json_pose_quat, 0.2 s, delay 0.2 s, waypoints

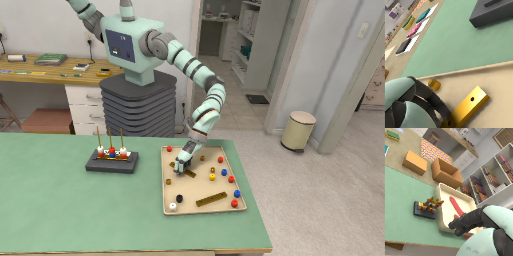R 406 4 474, 0 0 -100, 100 0 0, 81, tips 13 -10 103, 18 89 104, 3 90 105. L 401 626 2, 0 0 -100, -100 -3 0, 6, tips 14 -26 91, 15 -53 92, 5 -36 62. Base. Camera 882 936 536, -73 -44 -53, -56 82 9
{"right": {"position": [0.406, 0.004, 0.474], "rotation": [0.000, 0.707, 0.707, 0.001], "gripper": 0.081, "thumb": [0.013, -0.010, 0.103], "index": [0.018, 0.089, 0.104], "middle": [0.003, 0.090, 0.105]}, "left": {"position": [0.401, 0.626, 0.002], "rotation": [0.003, -0.719, 0.695, -0.001], "gripper": 0.006, "thumb": [0.014, -0.026, 0.091], "index": [0.015, -0.053, 0.092], "middle": [0.005, -0.036, 0.062]}, "base": [0.000, 0.000, 0.000]}

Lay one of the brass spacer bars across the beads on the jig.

{"right": {"position": [0.405, 0.004, 0.474], "rotation": [-0.001, 0.707, 0.707, -0.001]}, "left": {"position": [0.401, 0.626, 0.001], "rotation": [0.002, -0.719, 0.695, 0.000], "gripper": 0.000, "thumb": [0.015, -0.031, 0.088], "index": [0.016, -0.045, 0.088], "middle": [0.005, -0.036, 0.060]}, "base": [0.000, 0.000, -0.001]}
